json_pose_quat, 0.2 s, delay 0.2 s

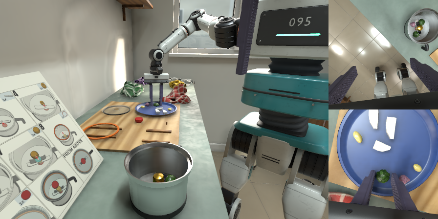R 92 -585 28, 0 0 -100, 73 -68 0, 38. L 466 45 301, 0 0 -100, 0 -100 0, 128. Base. Camera 786 82 334, -71 -62 -33, -66 75 1
{"right": {"position": [0.092, -0.585, 0.028], "rotation": [0.001, 0.916, 0.400, 0.000], "gripper": 0.038}, "left": {"position": [0.466, 0.045, 0.301], "rotation": [0.000, -1.000, 0.000, 0.000], "gripper": 0.128}, "base": [0.000, 0.000, 0.000]}

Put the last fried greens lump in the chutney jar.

{"right": {"rotation": [0.002, 0.916, 0.401, 0.000], "gripper": 0.033}, "left": {"position": [0.465, 0.045, 0.301]}}
